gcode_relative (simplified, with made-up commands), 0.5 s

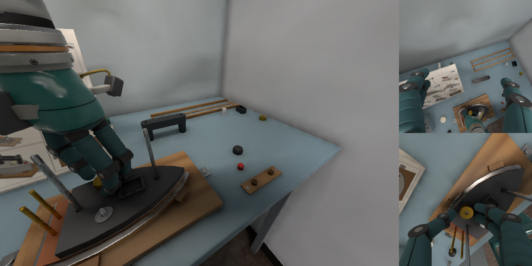R 352 118 65, 0 0 -100, -43 -90 0, 33, tips 0 -26 146, 12 24 146, -12 25 146. L 539 182 402, 50 -6 -86, -1 -100 6, 126, tips 0 75 145, 12 -74 147, -12 -74 147. Base. Head -8 32. Camera 197 -12 226, 84 -12 -53, -14 -99 0

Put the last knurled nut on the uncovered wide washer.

T1 G91 G1 X0.2 Y0.1 Z29.4 A0.0 B0.0 C0.0 S33.3
T1 M100 (index) 0.0 -1.4 0.0
